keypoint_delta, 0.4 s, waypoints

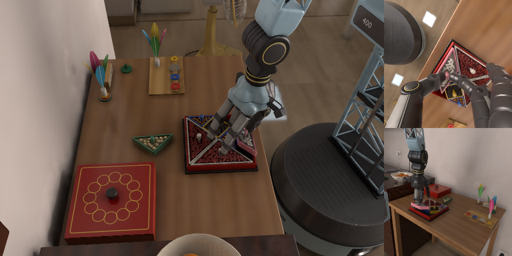R 150 727 626, -4 100 -3, -84 -5 -54, 6, tips 0 -17 175, 30 95 176, 0 12 178, -30 94 177. Base. Camera 818, 0 76 65, 100 0 0

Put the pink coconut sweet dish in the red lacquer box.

R500514500493500496503500503t500514495i500500500m500480491r500500500 B500500500
